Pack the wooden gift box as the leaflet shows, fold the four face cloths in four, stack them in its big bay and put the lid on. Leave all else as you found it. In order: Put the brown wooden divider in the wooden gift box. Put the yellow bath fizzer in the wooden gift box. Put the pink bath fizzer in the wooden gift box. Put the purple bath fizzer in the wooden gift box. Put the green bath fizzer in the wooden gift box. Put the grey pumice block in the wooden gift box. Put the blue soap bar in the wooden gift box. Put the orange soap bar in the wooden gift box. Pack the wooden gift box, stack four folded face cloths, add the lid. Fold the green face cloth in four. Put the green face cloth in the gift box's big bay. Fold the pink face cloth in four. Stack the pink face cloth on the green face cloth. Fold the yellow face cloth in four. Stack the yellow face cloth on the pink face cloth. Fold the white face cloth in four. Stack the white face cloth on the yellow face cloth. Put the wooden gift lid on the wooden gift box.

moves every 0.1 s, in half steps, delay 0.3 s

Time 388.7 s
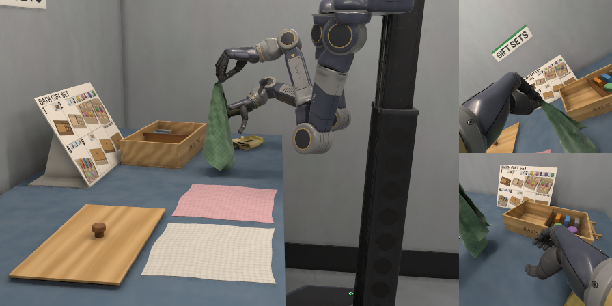C515 R505596688484580443401486508049t515514624i521579625m504579625r488580622l472581609e597581673 L496542631448584514585553493000t514457624i522452625m506450625r487453622l472451609e563581587

hold
hold
hold
hold
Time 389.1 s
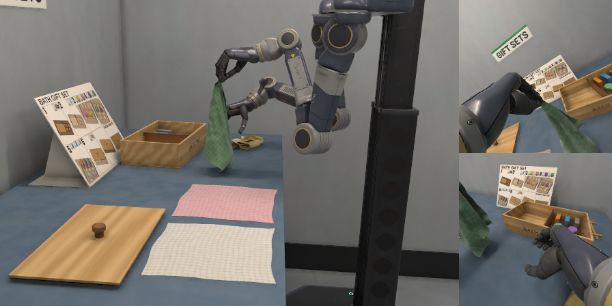C515 R505596688484580443401486508049t515514624i521579625m504579625r488580622l472581609e597581673 L496542631448584514585553493000t514457624i522452625m506450625r487453622l472451609e563581587

hold
hold
hold
hold
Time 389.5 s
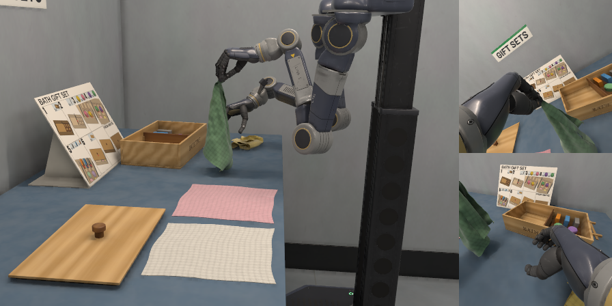C515 R505596688484580443401486508049t515514624i521579625m504579625r488580622l472581609e597581673 L496542631448584514585553493000t514457624i522452625m506450625r487453622l472451609e563581587

hold
hold
hold
hold
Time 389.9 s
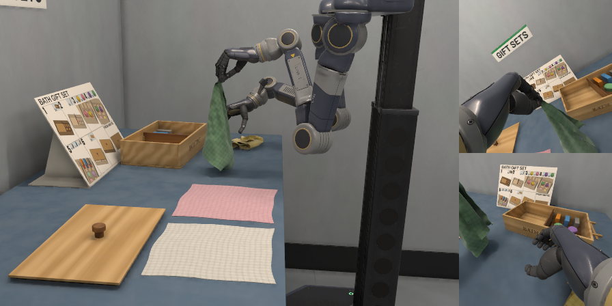C515 R505596688484580443401486508049t515514624i521579625m504579625r488580622l472581609e597581673 L496542631448584514585553493000t514457624i522452625m506450625r487453622l472451609e563581587

hold
L502504499
L502508499
L502512500
L502516500
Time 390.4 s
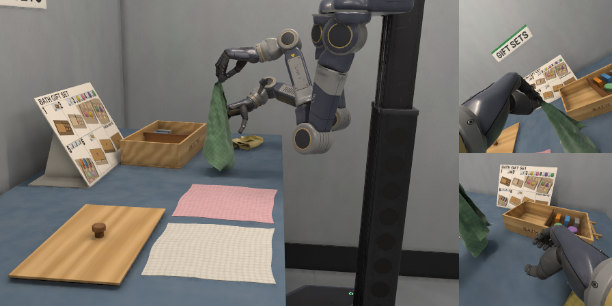C515 R505596688484580443401486508049t515514624i521579625m504579625r488580622l472581609e597581673 L496542631448584514585553493000t514457624i522452625m506450625r487453622l472451609e563581587

L500516498
L500516498
L500516500
L502516500
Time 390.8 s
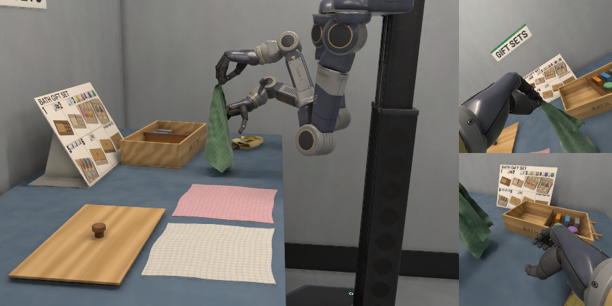C515 R505596688484580443401486508049t515514624i521579625m504579625r488580622l472581609e597581673 L496545631448584515585553493000t514457624i522452625m506450625r487453622l472451609e566582585

L502512499
L502510499
hold
hold
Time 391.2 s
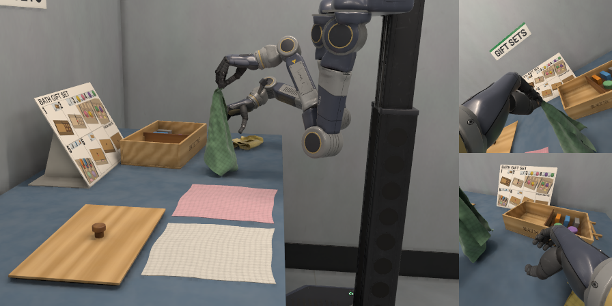C515 R505596688484580443401486508049t515514624i521579625m504579625r488580622l472581609e597581673 L496548631448584515585553493000t514457624i522452625m506450625r487453622l472451609e570582583

hold
hold
hold
hold
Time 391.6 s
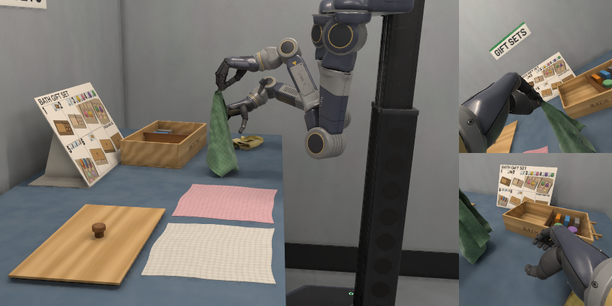C515 R505596688484580443401486508049t515514624i521579625m504579625r488580622l472581609e597581673 L496549631448584515585553493000t514457624i522452625m506450625r487453622l472451609e571583582

hold
hold
hold
hold
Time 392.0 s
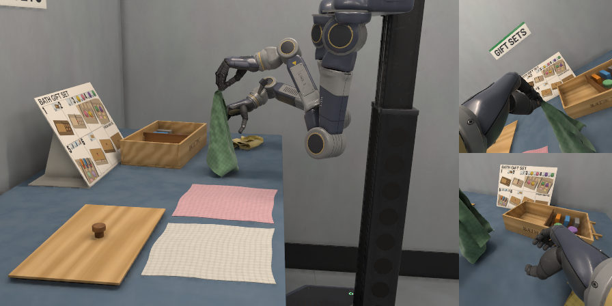C515 R505596688484580443401486508049t515514624i521579625m504579625r488580622l472581609e597581673 L496549631448584515585553493000t514457624i522452625m506450625r487453622l472451609e571583582

hold
hold
hold
hold
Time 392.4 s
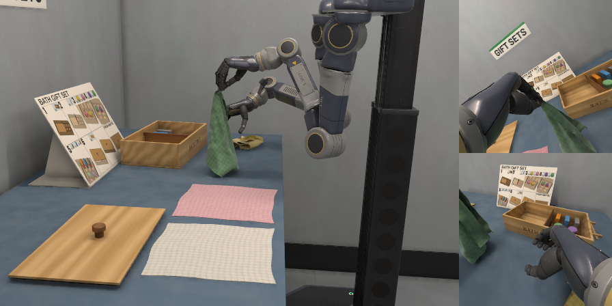C515 R505596688484580443401486508049t515514624i521579625m504579625r488580622l472581609e597581673 L496549631448584515585553493000t514457624i522452625m506450625r487453622l472451609e571583582

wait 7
Re506502510
hold
Re507500512
hold
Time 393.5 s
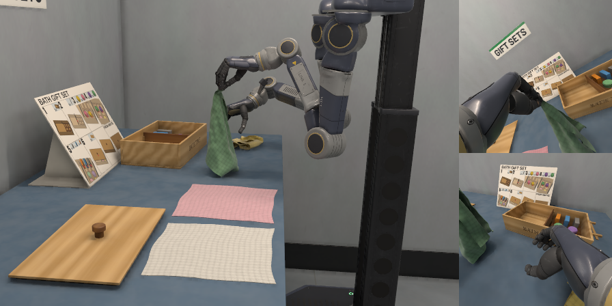C515 R505596688484580443401486508049t515514624i521579625m504579625r488580622l472581609e597581673 L496549631448584515585553493000t514457624i522452625m506450625r487453622l472451609e571583582

Re507500512
hold
Re508500510
hold
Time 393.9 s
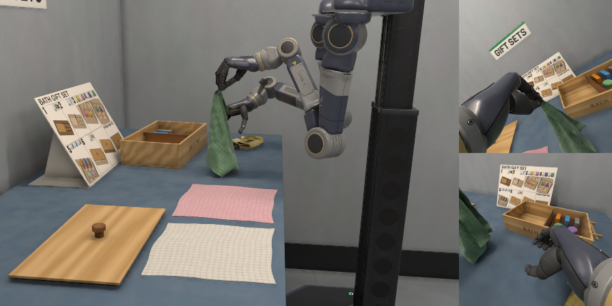C515 R505596688484581443401486508049t515514624i521579625m504579625r488580622l472581609e599582675 L496549631448584515585553493000t514457624i522452625m506450625r487453622l472451609e571583582

Rt500502500r500499500l501498500e508500510
R505502497498504501500t500510500i500491500m500491500r500491500l501490500
R507502487493510502500t500513500i500488500m500489500r500488500l500487500
R512502478490518506500t500512500i500489500m500489500r500488500l500489500
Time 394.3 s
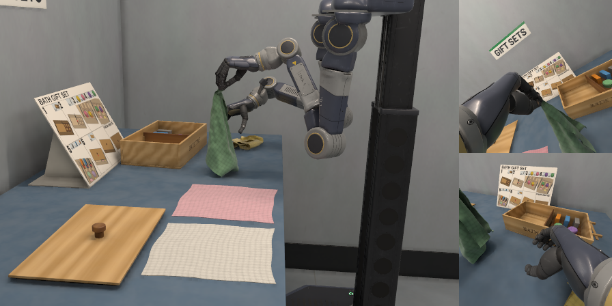C515 R505596688484580443401486508049t515514624i521579625m504579625r488580622l472581609e601582677 L496549631448584515585553493000t514457624i522452625m506450625r487453622l472451609e571583582

R516502469487524509500t500503499i499499500m500499500r500495500l500497500
R519502466483526508500t501514496i499493498m500497499r500496500l500498500
R518502463483528508500t500502500i500499500m500499500e575466472
R517502465483528508500t501513497i500492499m500495499l500498500e576460476 L500502500
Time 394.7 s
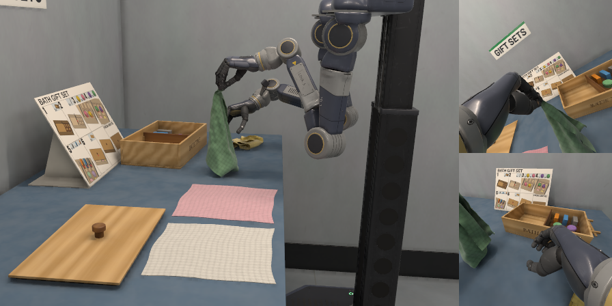C515 R506596685478577441403485516027t515526624i521568625m504569625r488569622l472569609e607580675 L496549631448584514585553493000t514457624i522452625m506450625r487453622l472451609e571583582

R519502466483528510500t499495502i500500501m500498501
R517502465483528510500t500505499i500498500m500498500
R516502463483528508500t501514496i500493498m500496499e559456488
R516502463483530508500t500496501i500501500m500499500e557458502
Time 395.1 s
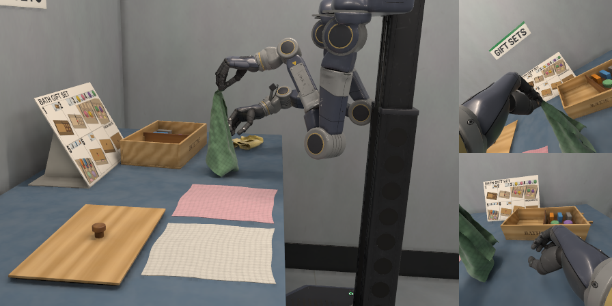C515 R509596677461568438409482538017t515534623i521565625m504566625r488565622l472567609e623573668 L496549631448584515585553493000t514457624i522452625m506450625r487453622l472451609e571583582

R518502463483528510500i500503501e551462511
R513502464485528511500e544476553
R511508464483530508500e530498607
R509510463484530506500e506514605
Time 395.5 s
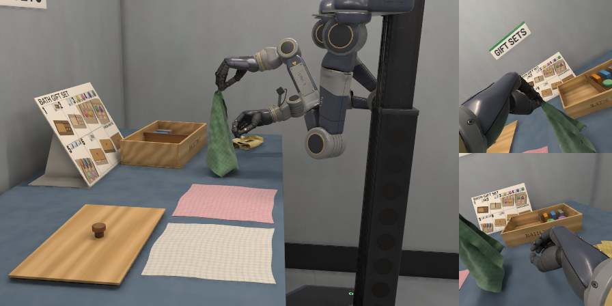C515 R512595670443557441421483559003t516542621i521559624m504563624r488565622l472567609e636563664 L496549631448584515585553493000t514457624i522452625m506450625r487453622l472451609e571583582

R504508462483528508500e487520559
R500508461483528510500
R500508459485530511500
R502508459485530509500
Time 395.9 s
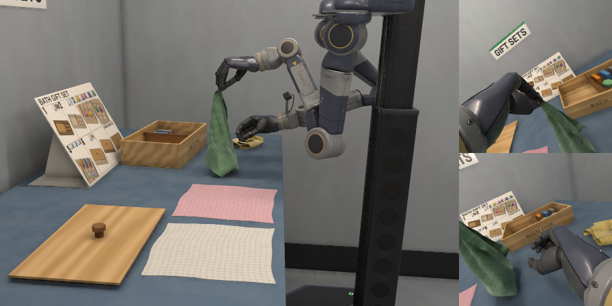C515 R514596662428546449437487577019t515530624i521564625m504564625r488565622l472567609e642561681 L496549631448584515585553493000t514457624i522452625m506450625r487453622l472451609e571583582

R500508461483528508500
R498506467485524509500
R501504473490518506500
R500504484493510502500
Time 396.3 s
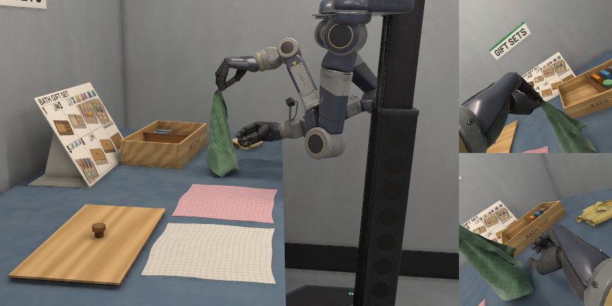C515 R514597653415535461457493590019t515530624i521564625m504564625r488565622l472567609e636566682 L496549631448584515585553493000t514457624i522452625m506450625r487453622l472451609e571583582

R500502494498504501500
hold
hold
R502502500
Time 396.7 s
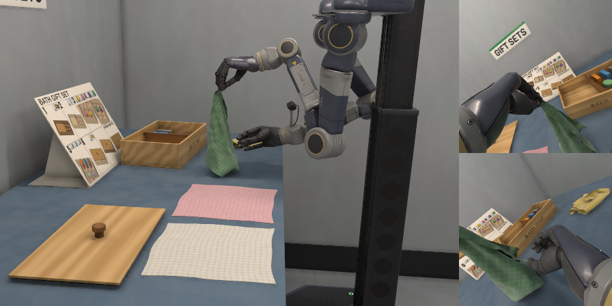C515 R513598647408528471470500595019t515530624i521564625m504564625r488565622l472567609e631570677 L496549631448584515585553493000t514457624i522452625m506450625r487453622l472451609e571583582

hold
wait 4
R495504497t500498500i500501500m500502500r500501500l500501500
R489506495
R484508492
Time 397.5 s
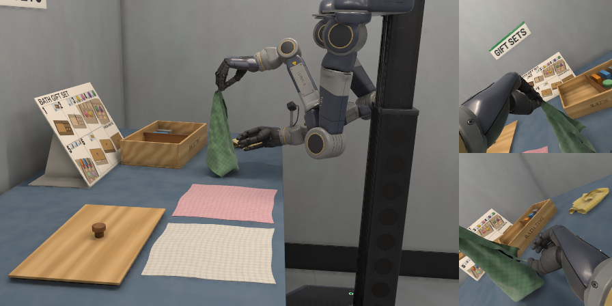C515 R513597647408528471470499595019t515530624i521564625m504564625r488565622l472567609e630570677 L496549631448584515585553493000t514457624i522452625m506450625r487453622l472451609e571583582

R481508487
R479508486
R478510488
R478510488
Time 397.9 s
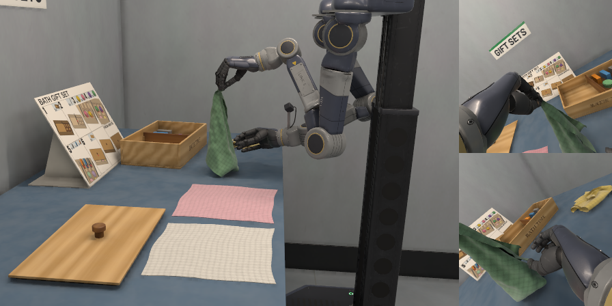C515 R511599646408528472470499595022t515528624i521565625m504566625r488566622l472568609e628571677 L496549631448584515585553493000t514457624i522452625m506450625r487453622l472451609e571583582

R480510489e473514501
R481508493
R483506496
R486506497
